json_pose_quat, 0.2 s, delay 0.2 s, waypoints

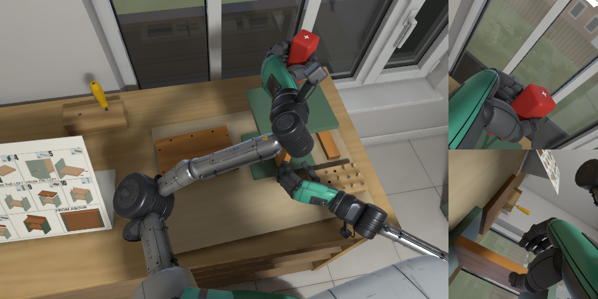R 464 23 144, 93 31 -20, -32 95 -1, 45, tips 15 17 125, 21 77 126, 4 76 125, -12 77 122, -28 79 109. L 579 67 428, 81 -54 -23, -57 -82 -4, 35, tips 20 -20 125, 22 -71 125, 5 -71 125, -12 -70 122, -26 -66 109. Base. Camera 77 178 880, 50 4 -87, 10 -100 1
{"right": {"position": [0.464, 0.023, 0.144], "rotation": [0.626, -0.125, 0.763, 0.099], "gripper": 0.045, "thumb": [0.015, 0.017, 0.125], "index": [0.021, 0.077, 0.126], "middle": [0.004, 0.076, 0.125], "ring": [-0.012, 0.077, 0.122], "little": [-0.028, 0.079, 0.109]}, "left": {"position": [0.579, 0.067, 0.428], "rotation": [0.170, 0.747, -0.244, 0.595], "gripper": 0.035, "thumb": [0.020, -0.020, 0.125], "index": [0.022, -0.071, 0.125], "middle": [0.005, -0.071, 0.125], "ring": [-0.012, -0.070, 0.122], "little": [-0.026, -0.066, 0.109]}, "base": [0.000, 0.000, 0.000]}

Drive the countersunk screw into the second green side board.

{"right": {"position": [0.466, 0.022, 0.144], "rotation": [0.623, -0.124, 0.766, 0.100], "index": [0.021, 0.078, 0.126], "little": [-0.028, 0.078, 0.109]}, "left": {"position": [0.582, 0.062, 0.414], "rotation": [0.177, 0.755, -0.245, 0.582], "gripper": 0.020, "thumb": [0.021, -0.068, 0.103], "index": [0.020, -0.044, 0.117], "middle": [0.005, -0.056, 0.120], "ring": [-0.012, -0.065, 0.120], "little": [-0.027, -0.064, 0.109]}}
